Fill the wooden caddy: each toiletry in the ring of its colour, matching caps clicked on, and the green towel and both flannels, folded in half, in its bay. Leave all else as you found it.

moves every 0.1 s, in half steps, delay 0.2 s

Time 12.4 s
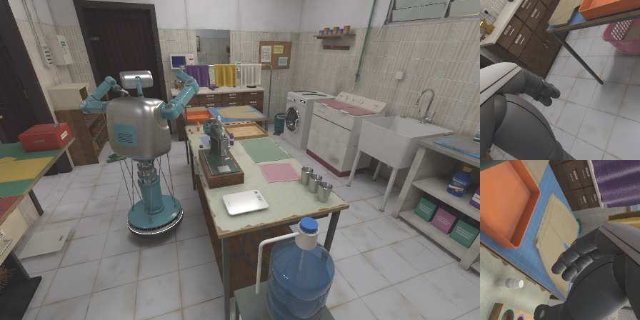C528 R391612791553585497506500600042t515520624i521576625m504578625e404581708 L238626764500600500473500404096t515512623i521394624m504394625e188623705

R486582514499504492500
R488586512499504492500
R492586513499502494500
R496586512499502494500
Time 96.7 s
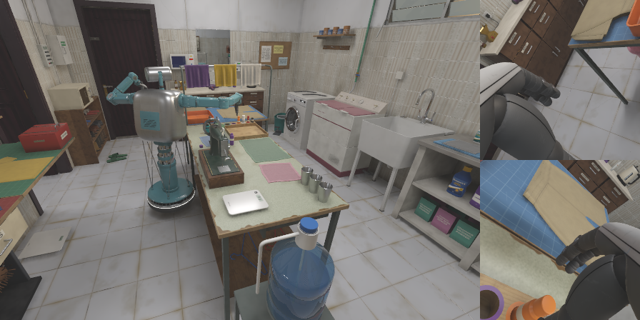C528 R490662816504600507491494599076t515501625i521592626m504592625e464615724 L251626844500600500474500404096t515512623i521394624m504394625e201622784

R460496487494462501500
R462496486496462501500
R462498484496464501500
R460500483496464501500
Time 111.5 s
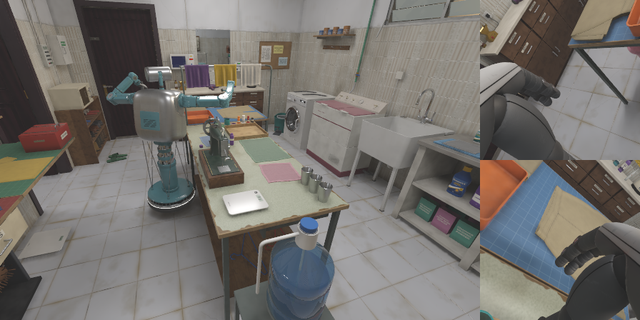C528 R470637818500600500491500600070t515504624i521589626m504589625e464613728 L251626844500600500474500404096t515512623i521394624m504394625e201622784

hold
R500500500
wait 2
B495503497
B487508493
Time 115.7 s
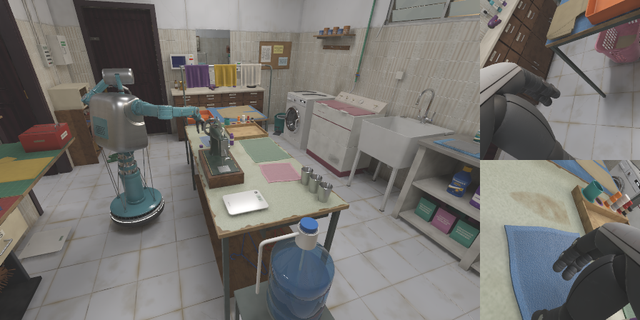C528 R417672694500600500539500592051t515514624i521580626m504580625e373606610 L217626811500600500450500414096t515512623i521394624m504394625e154622766

R501552456
R503532472
R502514488
hold
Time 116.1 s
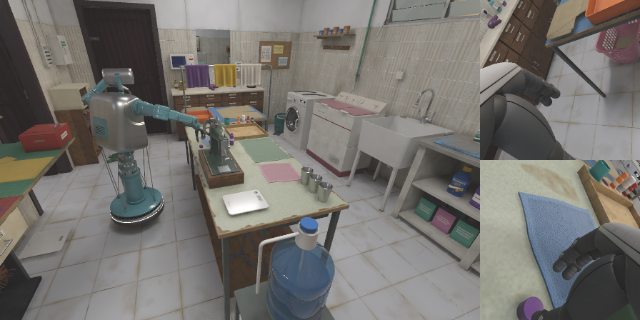C528 R417683684500600500541500591052t515513624i521580626m504581625e371605608 L217626811500600500450500414096t515512623i521394624m504394625e154622766

R500500500
hold
R500502500
R498510502
R498522502
R500538500498502500500
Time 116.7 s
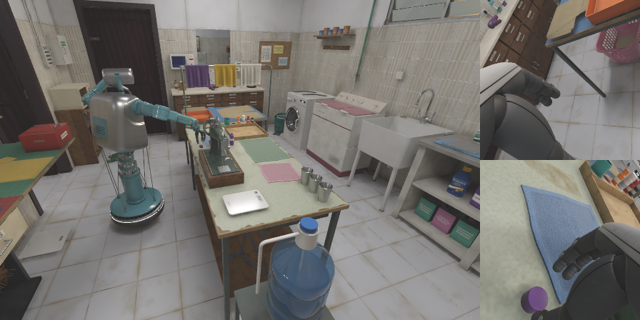C528 R417685682500600500541500591052t515513624i521580626m504581625e371606608 L217626811500600500450500414096t515512623i521394624m504394625e154622766

R500546500
R500538500
R500522500
R500510500
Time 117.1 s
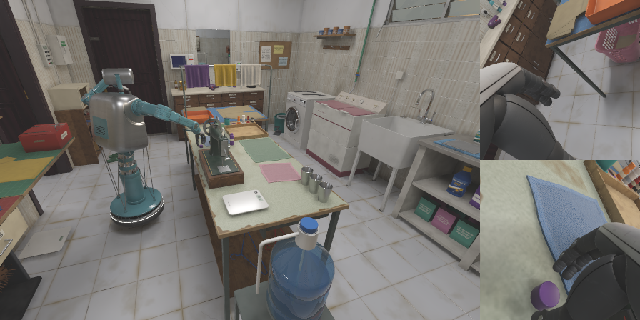C528 R417693682500600500542500591052t515513624i521580626m504581625e374607611 L218626811500600500450500414096t515512623i521394624m504394625e154622766

hold
hold
hold
Rt500505500i500495500m500495500
hold
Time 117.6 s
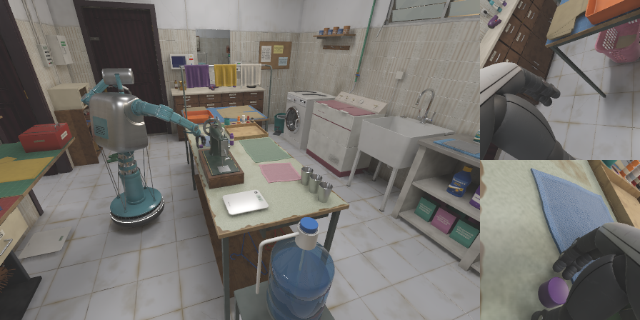C528 R417695682500600500542500591052t515513624i521580626m504581625e375607611 L217626811500600500450500414096t515512623i521394624m504394625e154622766

Rt500505500i500495500m500495500
Rt500504500i500494500m500495500
Rt500504500i500494500m500495500
Rt500504500i500494500m500495500
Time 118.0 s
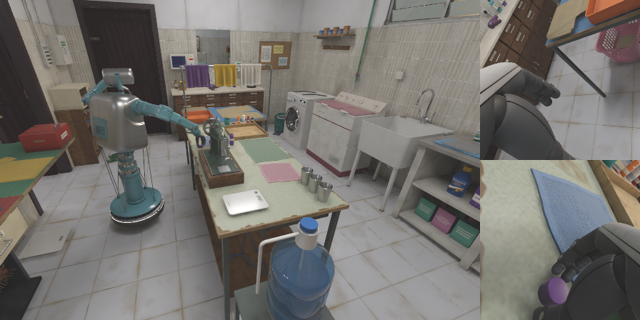C528 R417695682500600500542500591042t515518625i521575626m504575625e375607611 L217626811500600500450500414096t515512623i521394624m504394625e154622766

Rt500504500i500494500m500495500
Rt500505500i500494500m500495500
Rt500505500i500494500m500495500
Rt500505500i500494500m500495500
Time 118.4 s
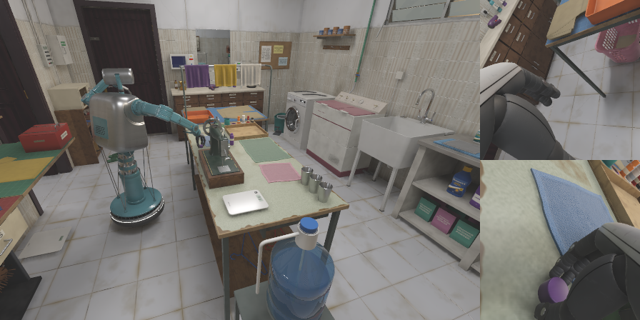C528 R417695682500600499542500591031t516522625i521567626m504569625e375607611 L217626811500600500450500414096t515512623i521394624m504394625e154622766

Rt500502500i500498500m500495500
Ri500497499m500500499
Rt500509498i500494498m500499499
Rt501517495i500490496m500497498
Rt502521494i499487496m500494498
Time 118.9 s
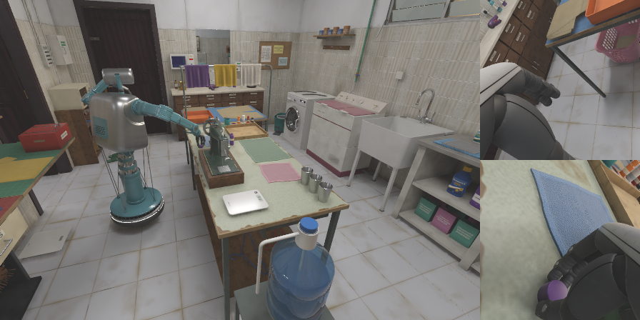C528 R417695682500600500542500591024t515524625i521563626m504564626e375607611 L217626811500600500450500414096t515512623i521394624m504394625e154622766

hold
Rt502518495m500493498
hold
hold
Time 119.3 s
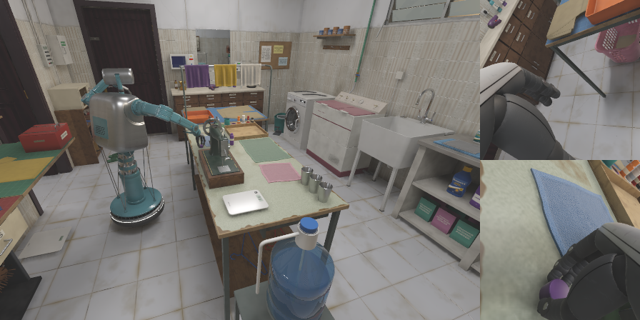C528 R417695682500600499542500591021t515528624i521562626m504565625e375607611 L217626811500600500450500414096t515512623i521394624m504394625e154622766

R500480500 L500508502505500497500
R498458502 L499516506509500495500
R490434509 L501528508515500492500
R482422521500498502500e479492480 L504536511520500489500
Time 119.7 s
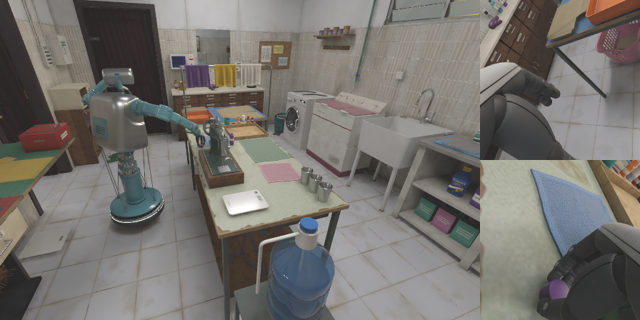C528 R417694682500600499542500591021t516527624i521562626m504564625e374607611 L218627811501600501450501414096t515512623i521394624m504394625e154624766

R471428542500494502500 L506538513520500487500
R462442561502494500500 L506538513520500489500
R460464574502494500500 L510538514520500489500
R460478583502492500500 L512538514522500487500
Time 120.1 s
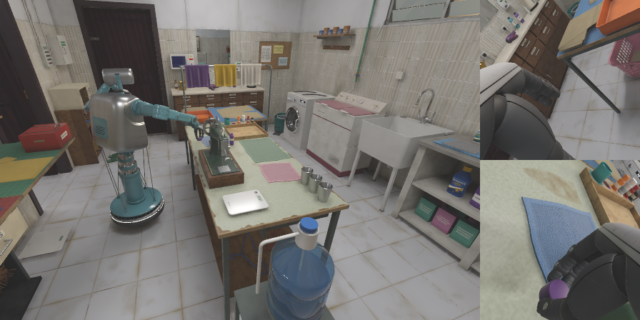C528 R413679687500600499540501592021t516527624i521562626m504564625e371605608 L218633814508599514450516415096t515512623i521394624m504394625e157640763

R465488588504492499500 L516538515522500487500
R471494591506492499500 L518538515520500489500
R473496593508492499500 L522538514520500489500
R475496593511494498500 L526538514522500487500
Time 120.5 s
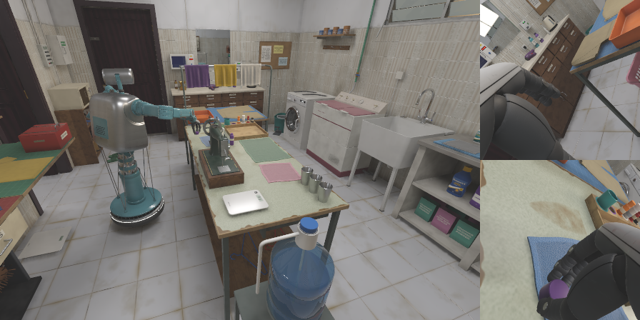C528 R405673704500600501535499594021t516527624i521562626m504564625e377607614 L221641818517594529453534419096t515512623i521394624m504394625e162657754

R477496591511494498500 L532538517522500487500
R477496591511494496500 L538536518520500487500
R477498591513494496500 L545532520520500489500
R477498591515494496500t500518495 L551526521518500491500
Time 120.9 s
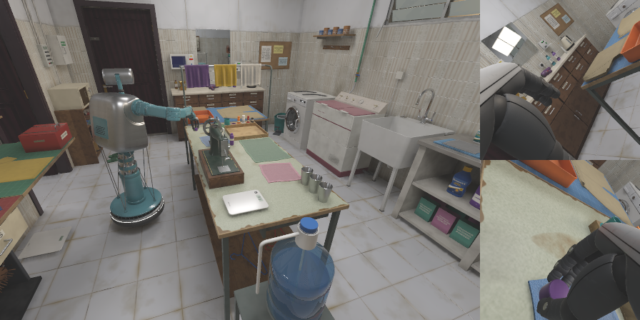C528 R400672725501600508530492595021t516527624i521562626m504564625e386613627 L227649822525586543457550425096t515512623i521394624m504394625e168669744

R475496591515494494500 L558518520516500490500
R473494589517496493500 L562514518513500492500
R468490582524500492500e511520557 L565510515509502493500
R466486571528504490500 L565506513507502495500
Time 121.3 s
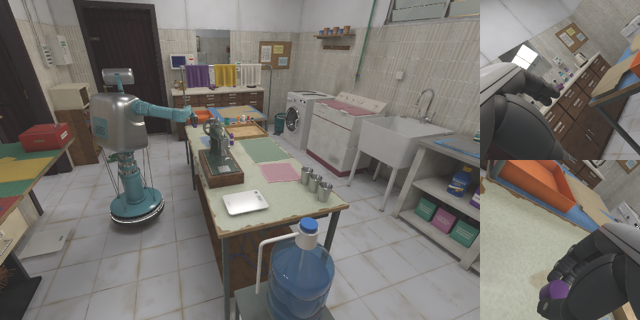C528 R395671745504598517526482595021t515527624i521561626m504564625e392619641 L238655826531578554461563433096t515512623i521394624m504394625e178677740

R466482557528510490500 L565504511507500497500
R471482542528516490500 L565504509507500497500
R477482531528518488500 L567504509505500497500
R478482523528520488500 L565504509
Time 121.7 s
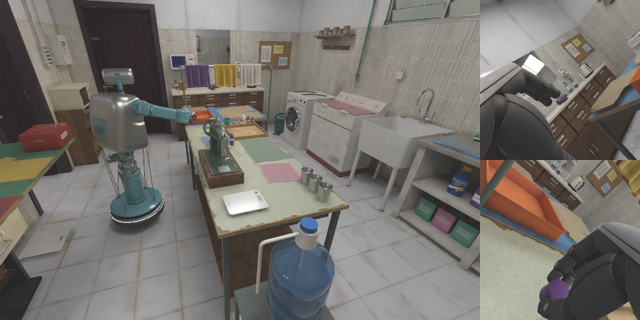C528 R388669761511593534527464589021t515527624i521561626m504564625e394625652 L253656829534573559463568437096t515512623i521394624m504394625e190682743

R481482519528520488500 L565502509502500498500
R481482515526520490500 L564502506
R487486508519516493500 L550500504
R491492503513510496500 L530500503
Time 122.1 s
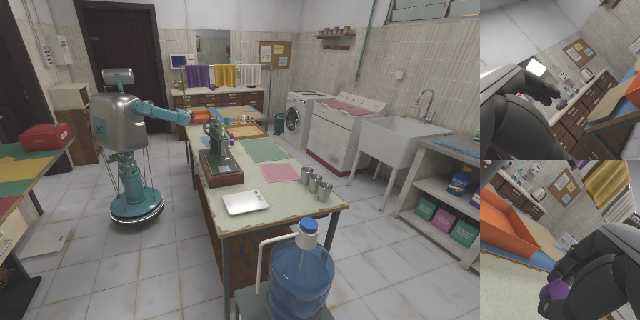C528 R384664768526582551536442574021t515527624i521561626m504564625e392634659 L269657832535571561464570439096t515512623i521394624m504394625e207685746

R496496501507504497500 L512500500e503498505
L504500499
L500500500
hold
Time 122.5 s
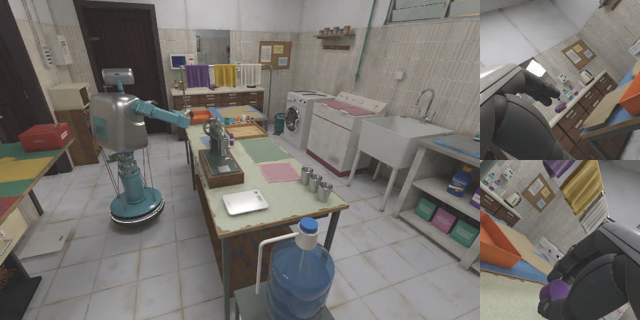C528 R382662769532576556538436566021t515527624i521561626m504564625e392637660 L275657832535571561464570439096t515512623i521394624m504394625e210685747

hold
hold
B498498498
B493494490
B484489480
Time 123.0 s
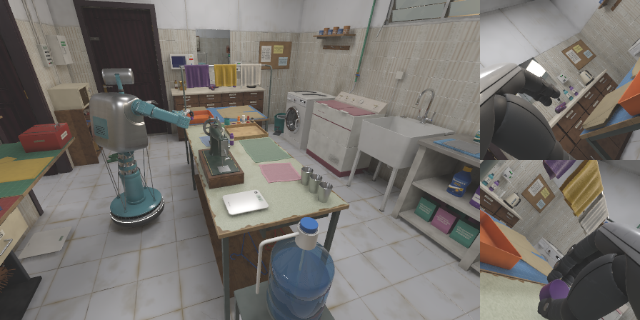C528 R382662768532577556538436566021t515527624i521561626m504564625e392637660 L275657832536571561464570439096t515512623i521394624m504394625e210685747

Rt502518495 L501498496502500500500 B475483470
B467478460
B460474452
B454470445
